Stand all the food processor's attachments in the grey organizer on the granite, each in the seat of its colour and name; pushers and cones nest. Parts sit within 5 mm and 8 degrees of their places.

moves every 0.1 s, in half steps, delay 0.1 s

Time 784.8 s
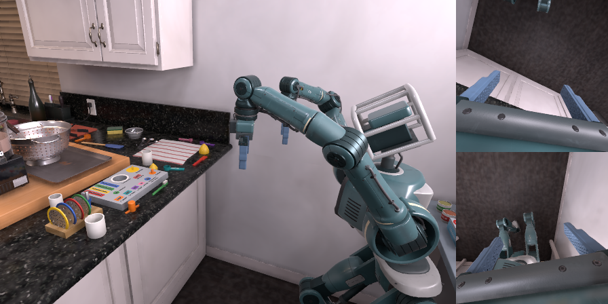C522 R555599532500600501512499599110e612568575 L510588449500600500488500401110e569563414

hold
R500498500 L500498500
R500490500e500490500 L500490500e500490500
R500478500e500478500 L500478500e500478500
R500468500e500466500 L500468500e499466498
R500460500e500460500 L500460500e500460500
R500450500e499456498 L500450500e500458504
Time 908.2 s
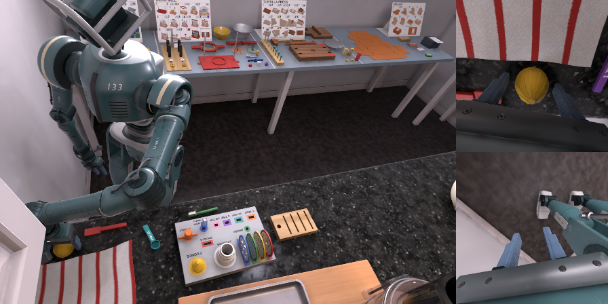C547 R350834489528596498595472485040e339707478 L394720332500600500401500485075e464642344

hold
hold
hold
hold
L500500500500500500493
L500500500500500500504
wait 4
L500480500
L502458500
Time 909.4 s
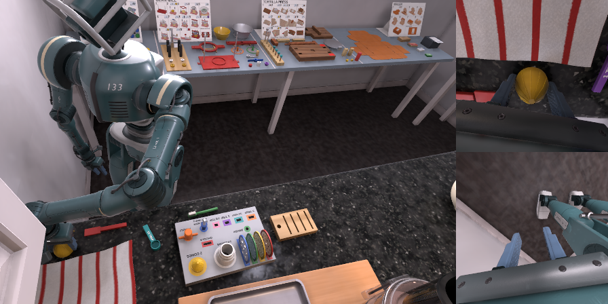C547 R350834489528596498595472485040e339707478 L394720332500600500401500485056e464642344

L509434498500498500500
L519422498500496500500
L544420495500492500500
L571428493498490500500
L592446489498488500500
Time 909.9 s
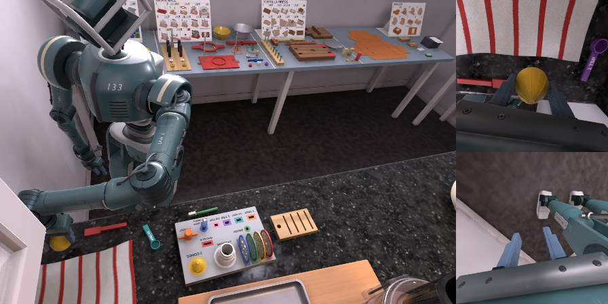C547 R350834489528596498595472485040e339707478 L399703332500600500402500483056e471633344

L603462489500488498500e596474512
Re500500500 L609476488500488498500e600480519
L609482488500490498500
L611488489500490498500
L611490489500490498500
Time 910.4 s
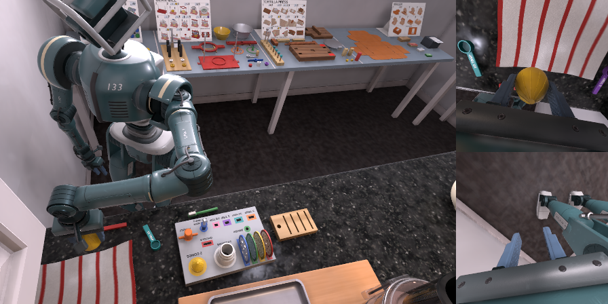C547 R350834489528596498595472485040e339707478 L428693329500600498404500471056e502627350

L613494487500490500500
L611496487498490500500
L613498487498490500500
L611498489498490498500
L611498489500490498500
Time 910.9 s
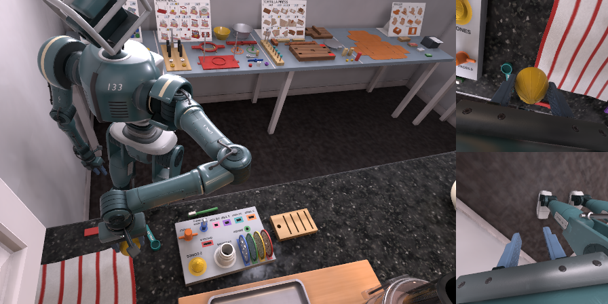C547 R350834489528596497595472485040e339707478 L458692326500600498407500463056e525630364

L611500489500490500500
L611504487498490500500
L611506487498490500500
L605510488498488498500
L599514488498488498500
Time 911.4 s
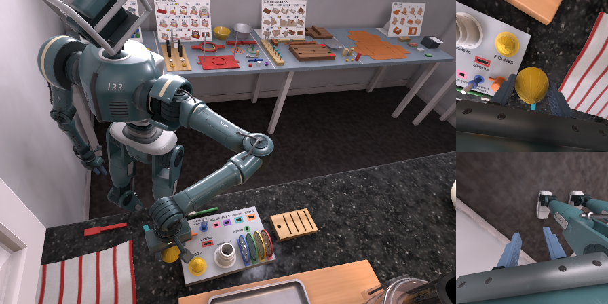C547 R350834489528596497595472485040e339707478 L485692323501600497411499455056e537634377

L575524492498488500500
L552534495498490500500
L528538496
L509532498500498500500
L500518500
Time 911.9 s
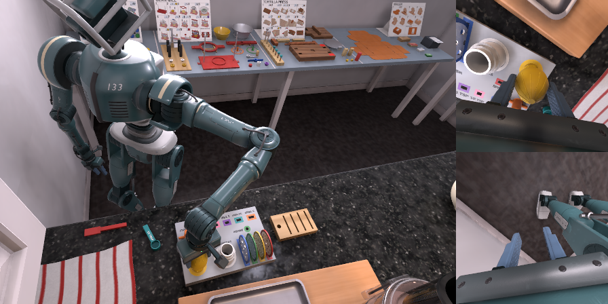C547 R350834489528596498595472485040e339707478 L503700321502600496415500447056e542636386

hold
L500500500
hold
L500502500
L498506502
L497510503
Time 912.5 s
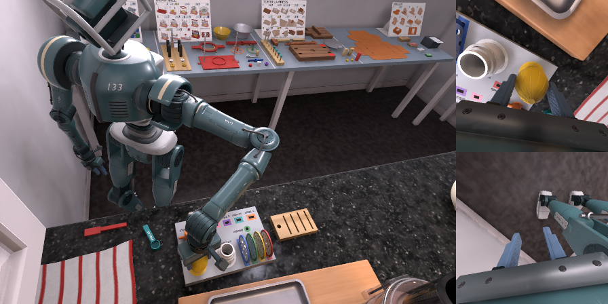C547 R350834489528596498595472485040e339707478 L503702321502600496415499447056e542636385

L498512502
L500510500
L500508500
L500506500
L500506500
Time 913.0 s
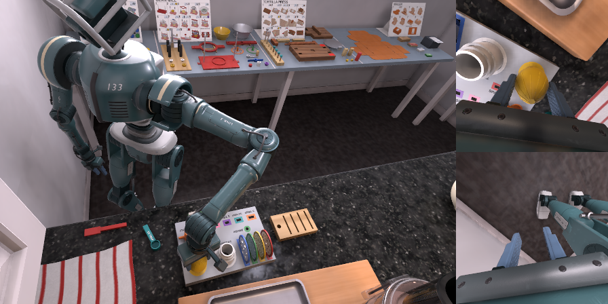C547 R350834489528596498595472485040e339707478 L502705322502600497415499447056e542636385

L500506500
L500508500
L500508500
hold
hold
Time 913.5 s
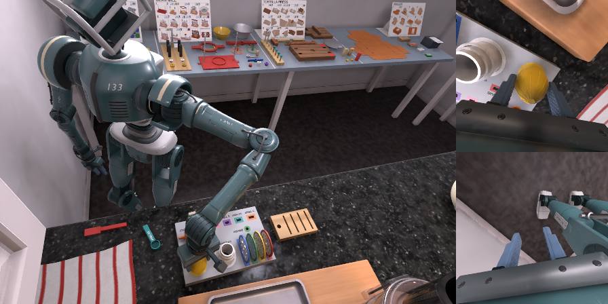C547 R350834489528596498595472485040e339707478 L502707322502600496415499447056e542636385

hold
L500512500
L500524500
L500528500
L500526500
L500518500
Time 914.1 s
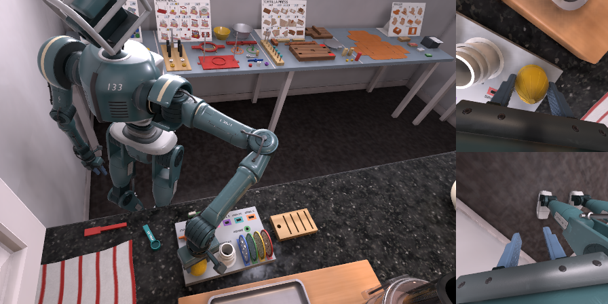C547 R350834489528596498595472485040e339707478 L502711322502600497415500447056e541637384

L500510500
L500506500
hold
hold
L500504500500500500513
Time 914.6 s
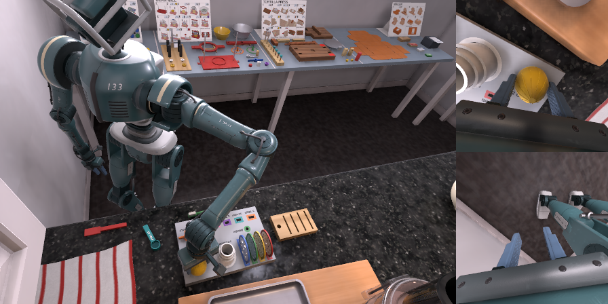C547 R350834489528596497595472485040e339707478 L502713322502600497415500447056e541637383

hold
L500504500
hold
L500496502
L500484500
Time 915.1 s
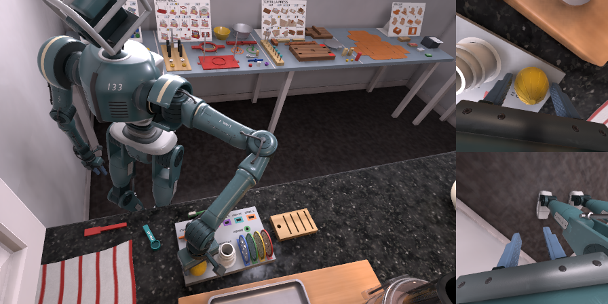C547 R350834489528596498595472485040e339707478 L502713322502600497415500447069e541637383

L500468500
L500452502
L500444502
L500442502
L500446502
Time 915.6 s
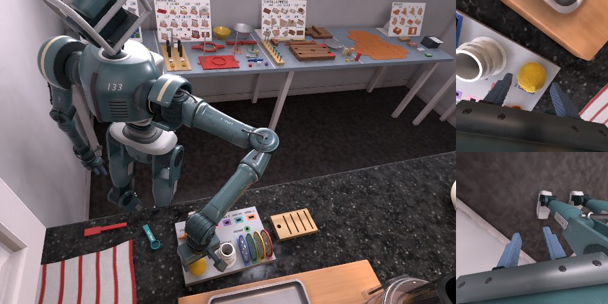C547 R350834489528596498595472485040e339707478 L502704322502600496415499447069e542636385

L500468502
L498488500
hold
hold
L500488500500500500467
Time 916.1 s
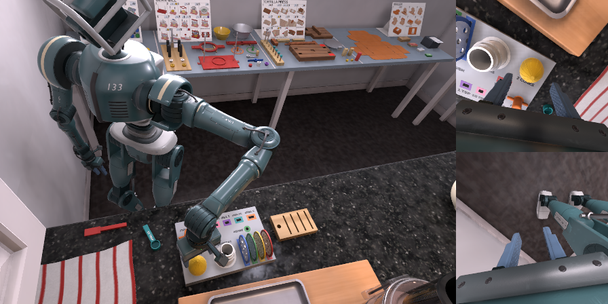C547 R350834489528596498595472485040e339707478 L502697322502600497415500447069e542636386

L500474500
L500466500
L500468500
L500480500
hold
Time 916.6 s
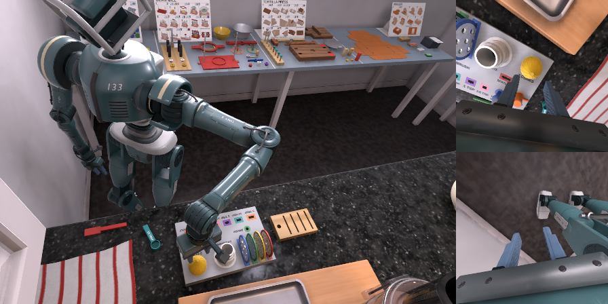C547 R350834489528596498595472485040e339707478 L502690322502600496415499447036e543635387

L500500500
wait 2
B498502500
B495507500
B491512500
B487516501
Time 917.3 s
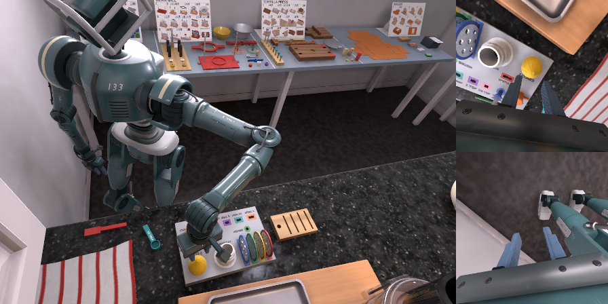C547 R352834489528596498595472485040e342707479 L504690323502600497415500447036e546635387

B483520501
B479524500
B477527500
B474530501
B472533501
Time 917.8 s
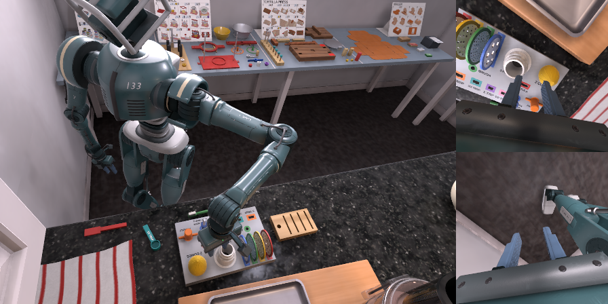C547 R365834493528596498595472485040e354707483 L517690327502600497415500447036e558635391

B470536500
B470538500
B468539501
B468538501
B468538501
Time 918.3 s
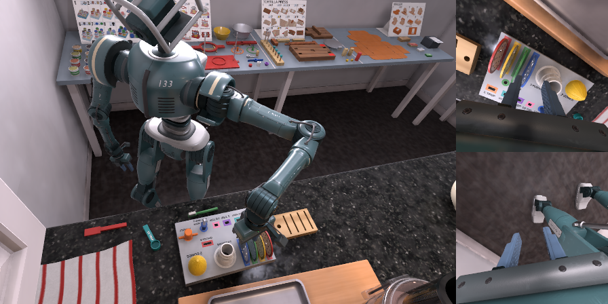C547 R391834501528596498595472485040e383707491 L544690335502600497415500447036e587635400

B469538500
B469537500
B471534501
B473532501
B476529501
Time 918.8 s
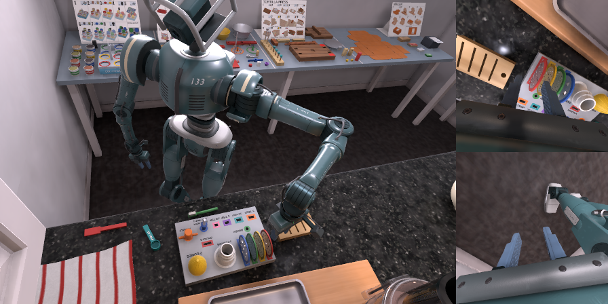C547 R413834507528596498595472485040e403707497 L566690342501600497416499447036e606635406

B478526500
B481522500
B485518500
B489514500
B493509500
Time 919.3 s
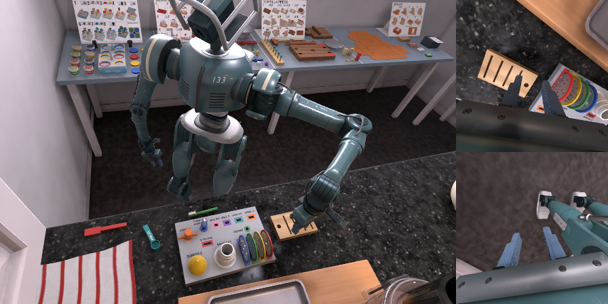C547 R429834512528596498595472485040e419707502 L583690347501600497416499446036e623635412

B496505500
hold
hold
L475484501499516506500
L449470501496534511500
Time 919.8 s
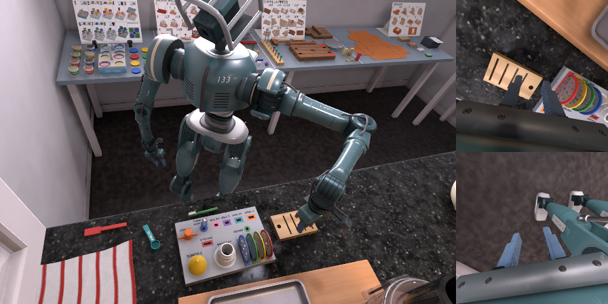C547 R432834513528596498595472485040e422707502 L586690348502600497416499446036e626635412

L420470503493542513500
L399480505493544513500
L389488505493542513500
L385492504493538513500
L382496506491536512500
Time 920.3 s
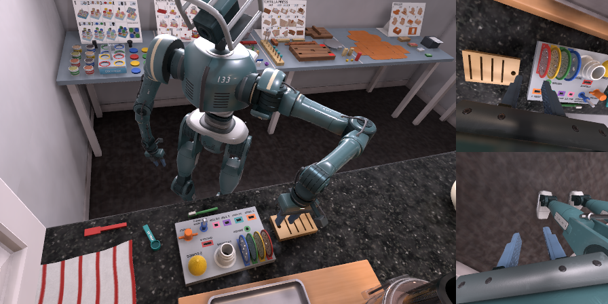C547 R432834513528596498595472485040e422707502 L564684349489599493403488479036e622634406

L382496506491536512500
L384496506490534510500e454488447
L384498506490532510500e450484446
L383498504488532510500e444490445
L385500504488532510500
